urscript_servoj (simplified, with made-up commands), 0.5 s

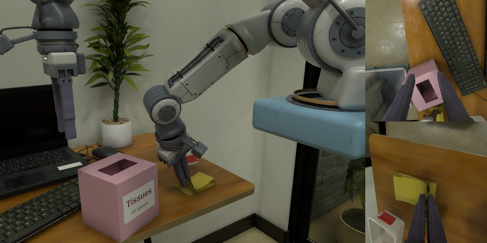R joints -61 80 50 -23 67 67, 610 226 781, 21 -38 -90, -7 91 -40, 3. L joints 45 34 100 0 46 -135, 595 502 973, 0 0 -100, 100 0 0, 41. Torso joints 739. Camera 42 627 1134, 79 -55 -27, -57 -82 0
right: servoj([-1.0641, 1.4007, 0.8648, -0.4095, 1.1646, 1.1739])
right: rq_move(245)
left: servoj([0.7887, 0.5903, 1.7446, 0.0028, 0.8090, -2.3630])
left: rq_move(125)
set_torso([0.739])

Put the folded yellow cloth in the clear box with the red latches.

right: servoj([-1.0635, 1.4082, 0.8463, -0.4048, 1.1809, 1.1644])
right: rq_move(197)
left: servoj([0.7886, 0.5910, 1.7458, 0.0030, 0.8075, -2.3630])
